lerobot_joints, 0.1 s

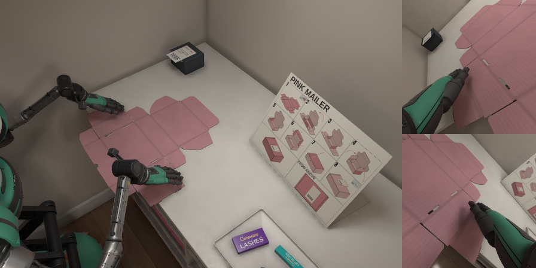R joints 54 29 -53 110 35 -89 37, 498 -48 805, -15 -7 -99, 93 33 -16, 29, tips 56 104 75, 27 143 97, 4 153 102, -18 145 97, -39 121 87. L joints -1 33 19 130 32 -94 18, 411 363 804, -15 -3 -99, -97 -21 15, 30, tips 55 -104 74, 27 -144 97, 5 -154 102, -18 -145 97, -40 -121 87. Torso joints 191. Base. Camera 404 -717 1820, 25 61 -75, 91 -41 -2
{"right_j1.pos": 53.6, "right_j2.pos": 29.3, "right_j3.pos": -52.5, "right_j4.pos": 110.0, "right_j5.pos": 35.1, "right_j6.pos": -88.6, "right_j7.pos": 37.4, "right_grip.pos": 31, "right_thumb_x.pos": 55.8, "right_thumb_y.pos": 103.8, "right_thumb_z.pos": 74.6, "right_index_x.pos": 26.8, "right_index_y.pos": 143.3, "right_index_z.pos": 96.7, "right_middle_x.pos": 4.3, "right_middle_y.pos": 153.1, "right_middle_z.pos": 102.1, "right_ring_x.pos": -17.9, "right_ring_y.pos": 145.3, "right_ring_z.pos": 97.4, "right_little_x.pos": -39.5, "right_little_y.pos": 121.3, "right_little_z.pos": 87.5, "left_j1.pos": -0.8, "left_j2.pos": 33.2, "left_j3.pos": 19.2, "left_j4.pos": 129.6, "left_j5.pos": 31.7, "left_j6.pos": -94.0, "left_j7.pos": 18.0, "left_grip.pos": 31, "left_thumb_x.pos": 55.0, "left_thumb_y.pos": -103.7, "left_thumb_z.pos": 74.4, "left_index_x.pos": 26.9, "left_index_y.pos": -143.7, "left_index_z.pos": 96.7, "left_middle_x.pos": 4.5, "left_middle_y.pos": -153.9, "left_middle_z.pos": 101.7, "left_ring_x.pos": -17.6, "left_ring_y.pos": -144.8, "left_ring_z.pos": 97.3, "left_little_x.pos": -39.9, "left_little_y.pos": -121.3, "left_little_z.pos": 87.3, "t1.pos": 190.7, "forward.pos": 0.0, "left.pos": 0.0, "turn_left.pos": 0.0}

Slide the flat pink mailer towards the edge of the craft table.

{"right_j1.pos": 53.9, "right_j2.pos": 28.8, "right_j3.pos": -52.6, "right_j4.pos": 108.9, "right_j5.pos": 36.1, "right_j6.pos": -89.3, "right_j7.pos": 37.0, "right_grip.pos": 15, "right_thumb_x.pos": 55.7, "right_thumb_y.pos": 103.4, "right_thumb_z.pos": 74.6, "right_index_x.pos": 26.8, "right_index_y.pos": 143.4, "right_index_z.pos": 97.0, "right_middle_x.pos": 5.1, "right_middle_y.pos": 144.3, "right_middle_z.pos": 110.9, "right_ring_x.pos": -17.6, "right_ring_y.pos": 144.8, "right_ring_z.pos": 97.8, "right_little_x.pos": -39.8, "right_little_y.pos": 122.9, "right_little_z.pos": 85.0, "left_j1.pos": 0.0, "left_j2.pos": 33.5, "left_j3.pos": 18.5, "left_j4.pos": 128.4, "left_j5.pos": 32.3, "left_j6.pos": -95.2, "left_j7.pos": 18.1, "left_grip.pos": 16, "left_thumb_x.pos": 55.1, "left_thumb_y.pos": -103.7, "left_thumb_z.pos": 74.4, "left_index_x.pos": 26.8, "left_index_y.pos": -143.6, "left_index_z.pos": 96.8, "left_middle_x.pos": 4.8, "left_middle_y.pos": -144.5, "left_middle_z.pos": 111.7, "left_ring_x.pos": -17.7, "left_ring_y.pos": -144.5, "left_ring_z.pos": 97.6, "left_little_x.pos": -39.8, "left_little_y.pos": -122.9, "left_little_z.pos": 84.8, "t1.pos": 190.3, "forward.pos": -2.5, "left.pos": -1.0, "turn_left.pos": 0.0}
